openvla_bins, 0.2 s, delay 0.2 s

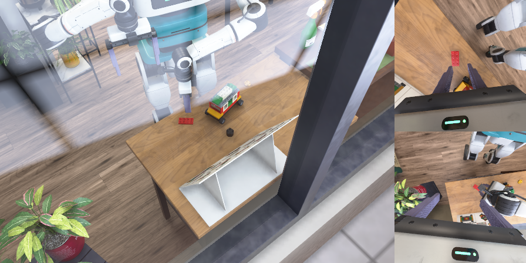R -205 -227 1226, 5 59 81, 94 -30 17, 128. L -40 -112 1480, 6 58 81, -6 -81 58, 46. Base. Camera 1215, -5 -59 -81

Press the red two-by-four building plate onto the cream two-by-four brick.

128 128 128 128 128 128 255 128 128 129 128 128 128 92 128 128 128
